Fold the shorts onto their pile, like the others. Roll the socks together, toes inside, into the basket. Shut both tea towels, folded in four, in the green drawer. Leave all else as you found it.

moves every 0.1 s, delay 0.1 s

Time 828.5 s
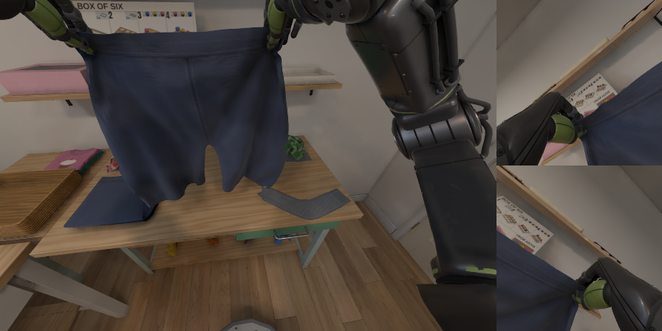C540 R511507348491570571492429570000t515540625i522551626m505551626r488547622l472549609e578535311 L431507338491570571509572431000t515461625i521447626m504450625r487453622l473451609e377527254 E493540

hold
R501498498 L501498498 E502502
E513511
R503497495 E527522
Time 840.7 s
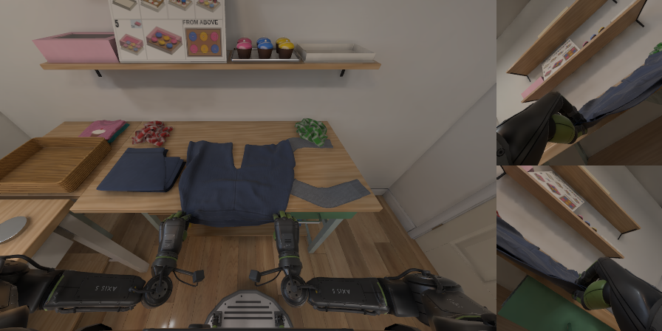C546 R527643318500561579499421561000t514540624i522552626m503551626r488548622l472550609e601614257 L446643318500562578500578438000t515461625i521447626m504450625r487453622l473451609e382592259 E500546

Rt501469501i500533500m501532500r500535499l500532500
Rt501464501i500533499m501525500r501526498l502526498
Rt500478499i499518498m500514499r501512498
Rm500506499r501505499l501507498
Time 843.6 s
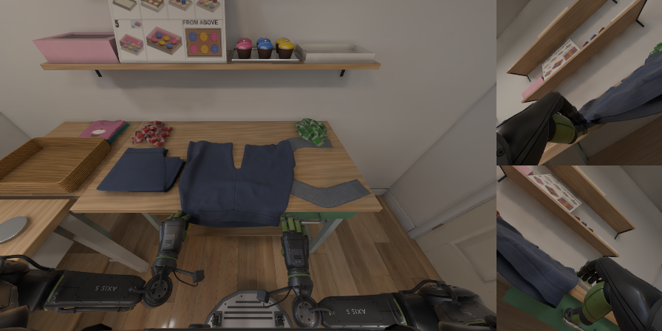C546 R531643308500561579499421561063t515508625i521586625m504586625r487586622l472588609e606613252 L446643318500562578500578438000t515461625i521447626m504450625r487453622l473451609e382592259 E500546

R518468506489493499500t500485499i500515500m500515500r500513500l500513495
R522461506487492499500t500487500m500513500r500512500e538454505
R521462506487492499500r500507500e535451504
R516469505489493499500
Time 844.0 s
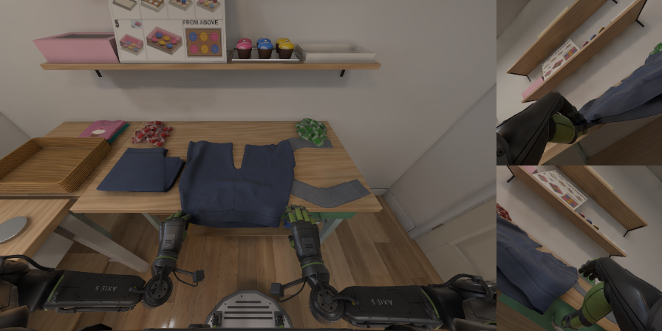C546 R537633310495571570494430571090t515494624i521600625m504599625r487598622l472600605e617600253 L446643318500562579500579438000t515461625i521447626m504450625r487453622l473451609e382592259 E500546

R508483502
R502495500
hold
hold
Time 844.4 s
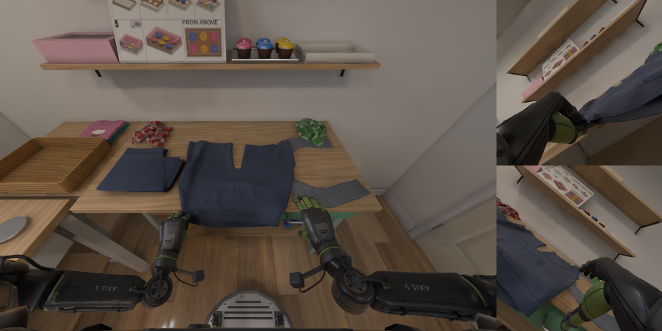C546 R541625311491578562488437577093t515493624i521601625m504601625r487601622l472601604e624589253 L446643318500562578500578438000t515461625i521447626m504450625r487453622l473451609e381592259 E500546

hold
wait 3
L501499500 B500499502
B500499504
L502499500500501500500 B501499505
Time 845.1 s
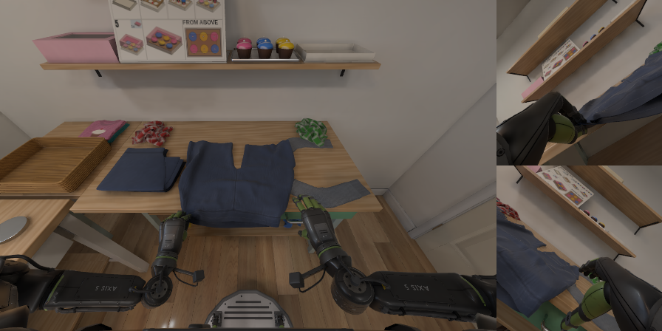C546 R541625311492578562488437577093t515493624i521601625m504601625r487601622l472601604e624589253 L446643318500562578500578438000t515461625i521447626m504450625r487453622l473451609e382592259 E500546

L503499500 B502499505
L503499501500502500500 B502498507
L503499501 B502498508
L503499501500502500500 B502497509
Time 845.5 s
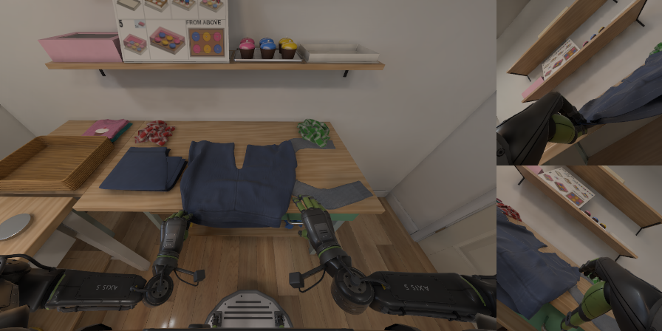C546 R541625311492578562488437577093t515493624i521601625m504601625r487601622l472601604e624589253 L447643319501562578499578438000t515461625i521447626m504450625r487453622l473451609e382592260 E500546

L505499501501502500500 B502497510
L505499501501502500500 B502497512
L505499501500503500500 B503497513
L505499501500503500500 B503496514
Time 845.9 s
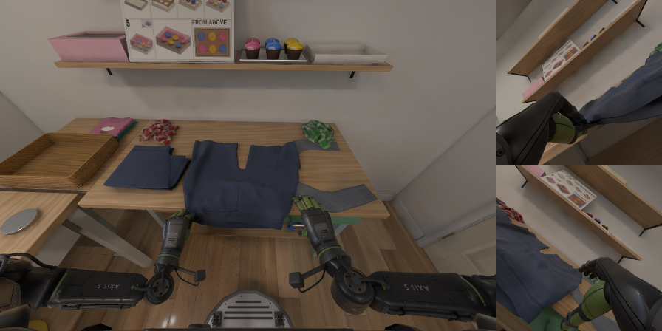C546 R541625311491578562488437577093t515493624i521601625m504601625r487601622l472601604e624589254 L449643320504561579497579439000t515461625i521447626m504450625r487453622l473451609e382592260 E500546

L506499501500503500500 B503496515
L507499501500503500500 B504496516
L507499501500504500500 B504496517
L507500502500504500500e501498506 B504495518
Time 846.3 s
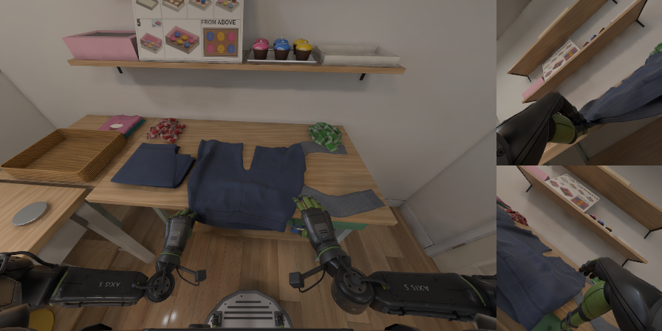C546 R541625311491578562488437577093t515493624i521601625m504601625r487601622l472601604e624589254 L452643321507562578494579439000t515461625i521447626m504450625r487453622l473451609e382592261 E500546

L507499502500504500500 B504495519
L508499502500504500500 B504495520
L508499501500504500500 B505495520
L508499501500504500500 B505495521
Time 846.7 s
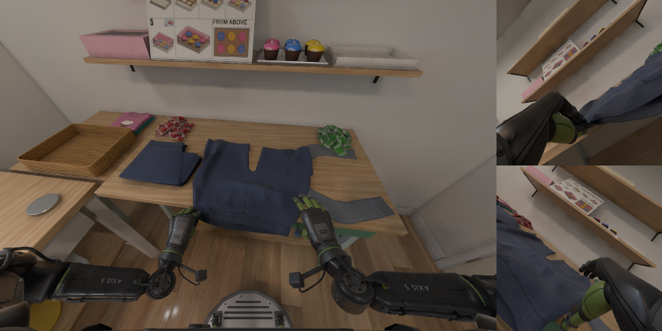C546 R541625311491578562488437577093t515493624i521601625m504601625r487601622l472601604e624589254 L455643322512562578490579439000t515461625i521447626m504450625r487453622l473451609e383592263 E500546

L508499501500504500500 B505495522
L509499501500504500500 B505494522
L509499501500505500500 B505494522
L510499501500505500500 B505494523
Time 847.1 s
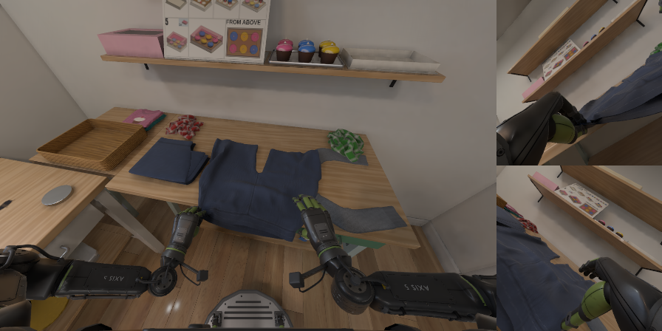C546 R541625311492578562488437577093t515493624i521601625m504601625r487601622l472601604e624589253 L459643322516562577487579440000t515461625i521447626m504450625r487453622l473451609e384592264 E500546

L510499501500505500500 B505494524
L509499501500505500500 B506494525
L509499500500505500500 B506494525
L510499500500505500500 B506494525
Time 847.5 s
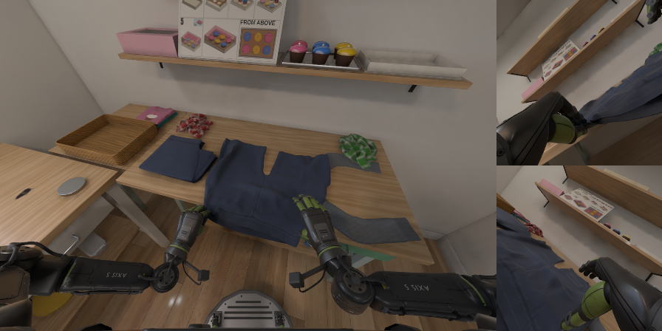C546 R541625311491578562488437577093t515493624i521601625m504601625r487601622l472601604e624589253 L463643323522562575482579441000t515461625i521447626m504450625r487453622l473451609e384592266 E500546

L510499500500505500500 B505493524
L510499500500505500500 B505493525
L511499499500505500500e504499507 B505494525
L510499499500505500500 B506494525
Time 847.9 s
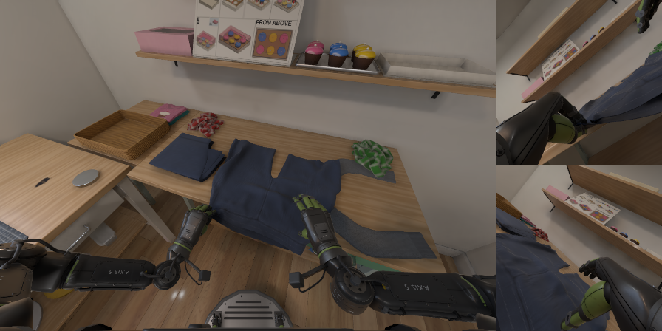C546 R541625311491578562488437577093t515493624i521601625m504601625r487601622l472601604e624589255 L468643323528562573478579442000t515461625i521447626m504450625r487453622l473451609e385591267 E500546

L509499500500505500500 B506494525
L509500499500505500500 B506494525
L510499499500505500500 B505494524
L510499498500505500500 B505493524
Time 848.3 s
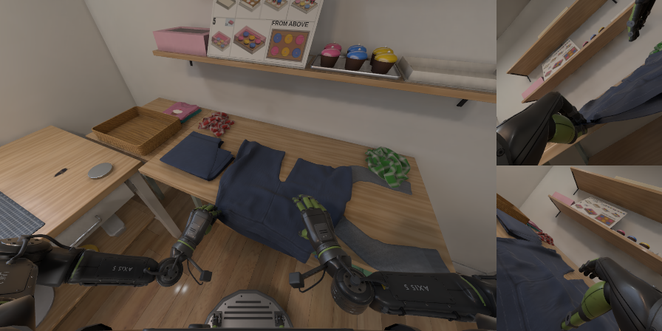C546 R541625311491578562488437577093t515493624i521601625m504601625r487601622l472601604e624589253 L472643323533562571474579444000t515461625i521447626m504450625r487453622l473451609e386591269 E500546

L510498498500505500500 B505493524
L510498498500504500500 B506494524
L509499499500504500500 B506495523
L508500499500505500500 B505495522
